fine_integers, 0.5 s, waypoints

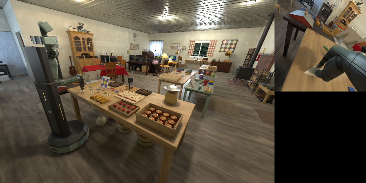R 349 -92 68, 0 -1 -100, 68 73 -1, 0, tips 20 42 149, 22 69 150, 8 52 85, -13 48 74. Base. Camera -1034 -1468 756, 89 24 -38, 27 -96 3
34920,-9217,6764,-11504,-29224,98,0,1987,4225,14858,2177,6904,15047,821,5211,8505,-1321,4841,7446,0,0,0

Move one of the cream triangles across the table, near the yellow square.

48877,-2344,8570,-19452,-24681,10,54,2070,4717,14744,2246,6458,14931,824,5305,8012,-1321,4937,7216,0,0,0
